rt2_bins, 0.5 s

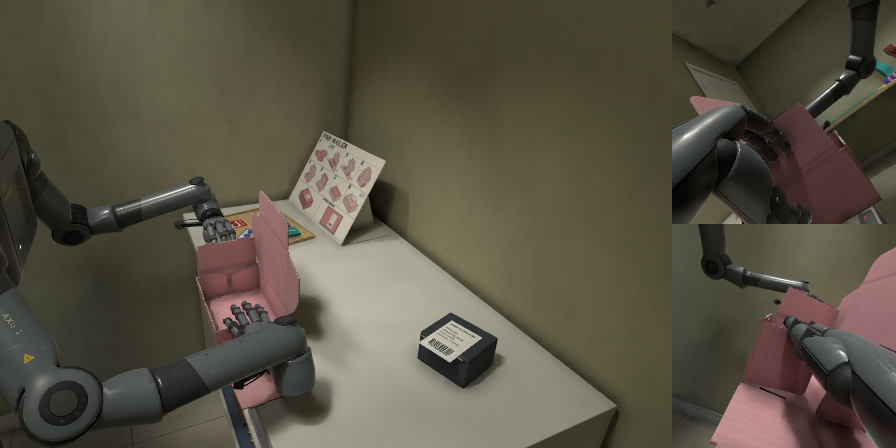R 488 -161 6, -21 55 -81, 11 84 54, 27, tips 57 104 74, 33 143 97, 6 152 101, -22 143 98. L 501 129 92, 2 -76 -65, -3 65 -76, 59, tips 17 -9 123, 27 -85 125, 6 -85 124, -16 -85 121. Base. Camera 327 -946 681, 39 82 -42, 91 -41 3

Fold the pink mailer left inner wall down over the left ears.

0 128 128 128 128 128 128 181 129 128 128 128 128 128 128 128 128 128 128 128 129 95 118 121 127 125 100 128 128 128 128 129 128 128 128 128 128 128 129 128 128 128
